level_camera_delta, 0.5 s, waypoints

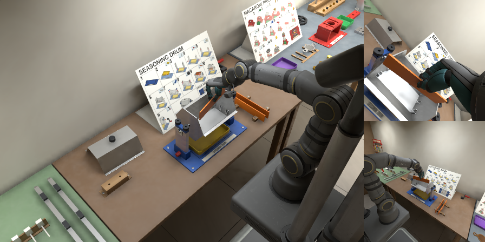R 109 870 953, -3 100 3, -76 -4 64, 0, tips 12 33 104, 21 43 106, 5 45 105. Base. Camera 1116, -1 72 69, 100 1 0

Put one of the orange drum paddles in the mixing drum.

R500569501500500500500t506532482i494482491m499486491 B500500500
